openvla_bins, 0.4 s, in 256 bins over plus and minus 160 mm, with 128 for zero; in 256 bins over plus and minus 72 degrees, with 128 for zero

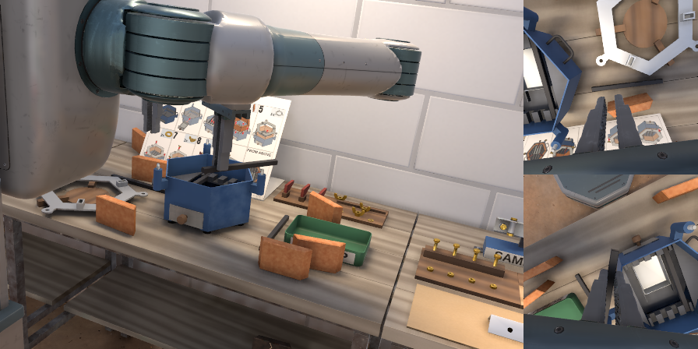R -92 -25 1174, -11 93 34, -56 -34 76, 11. L -291 -125 1395, -10 93 35, -92 -22 32, 14. Base. Camera 589, 11 -93 -35

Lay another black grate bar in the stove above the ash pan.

104 134 173 132 92 115 1 128 128 128 128 128 128 29 128 128 128
